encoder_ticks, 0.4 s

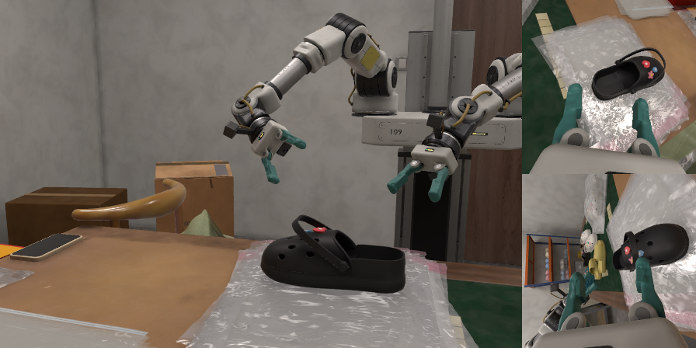R joints 10 63 -30 75 -75 -74 -64, 630 -303 226, 68 60 -43, 2 -59 -81, 72. L joints 18 75 59 81 -113 20 -125, 642 -64 186, 63 -44 -64, -57 -82 0, 72. Torso joints 690. Camera 1569 -73 376, -94 -28 -18, -29 96 0
2160,2762,1712,2906,1193,1205,1324,72,2250,2903,2717,2966,759,2278,628,72,690

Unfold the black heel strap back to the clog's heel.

2159,2759,1710,2906,1192,1204,1327,72,2250,2898,2718,2967,768,2278,623,72,650
